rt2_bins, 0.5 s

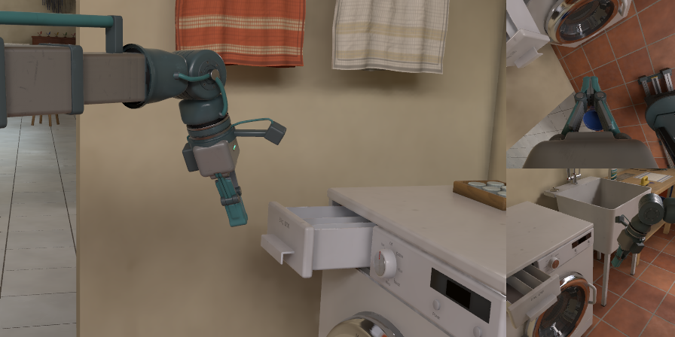R 675 317 884, 35 12 -93, -38 -89 -26, 0. Camera 381 -673 1141, 30 94 -18, 95 -30 4

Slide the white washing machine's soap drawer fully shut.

0 154 217 100 114 123 160 255
